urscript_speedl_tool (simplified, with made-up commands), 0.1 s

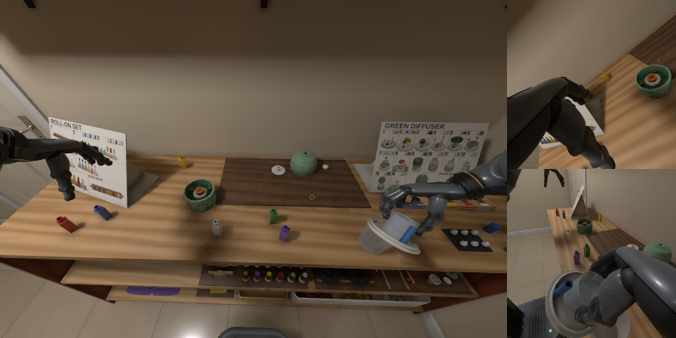R 383 403 235, -38 82 -43, -75 0 66, 54, tips 17 10 124, 27 81 125, 6 81 125, -14 43 57. L -417 312 306, -1 100 0, -3 -1 -100, 96, tips 17 13 122, 29 -106 123, 6 -107 125, -18 -107 121. Base. Head 2 43. Camera 603, 0 68 73, 100 0 0

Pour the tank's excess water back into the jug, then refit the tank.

right: speedl(in_tool([0.000, 0.000, 0.000, 0.00, 0.00, 0.00]), a=5)
right: rq_move(150)
right: set_thumb([0.000, 0.000, 0.000])
right: set_index([0.000, 0.000, 0.000])
right: set_middle([0.000, 0.000, 0.000])
right: set_ring([0.000, 0.000, 0.000])
left: speedl(in_tool([0.000, 0.000, 0.000, 0.00, 0.00, 0.00]), a=5)
left: rq_move(0)
left: set_thumb([0.000, 0.000, 0.000])
left: set_index([0.000, 0.000, 0.000])
left: set_middle([0.000, 0.000, 0.000])
left: set_ring([0.000, 0.000, 0.000])
set_base([0.000, 0.000, 0.00])
set_head([0.00, 0.00])
